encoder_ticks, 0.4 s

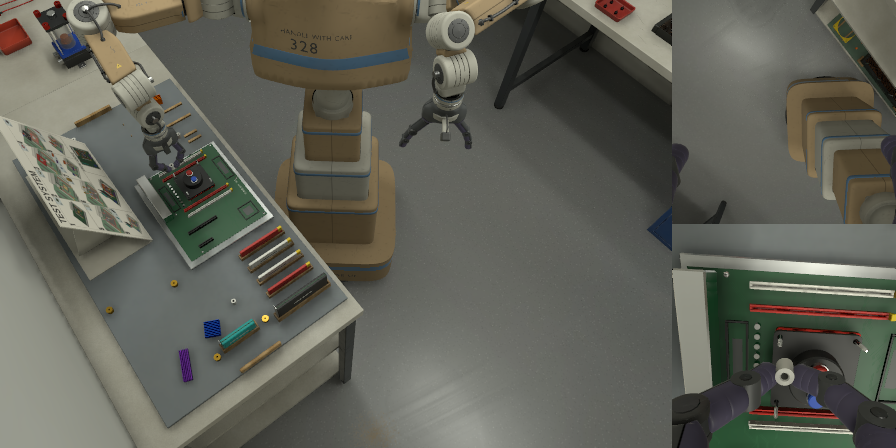R joints 101 72 -114 117 -76 -4 3, 297 -431 120, 1 0 -100, -65 76 -1, 6, tips 0 -11 146, 0 11 146. L joints 144 28 -124 105 -73 42 -111, 369 254 360, 0 0 -100, 0 -100 0, 126, tips 0 75 146, 0 -74 147. Torso joints 554. Base. Camera 1130 63 1388, -47 -2 -88, -4 100 0
3199,2862,749,3377,1188,2005,2086,6,0,-11,146,0,11,146,3681,2361,632,3239,1216,2530,786,126,0,75,146,0,-74,147,554,0,0,2048

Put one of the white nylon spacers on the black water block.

3147,2712,764,3434,1216,1971,1848,0,0,-8,144,0,4,143,3681,2362,633,3240,1216,2530,787,126,0,75,146,0,-74,147,554,0,0,2048
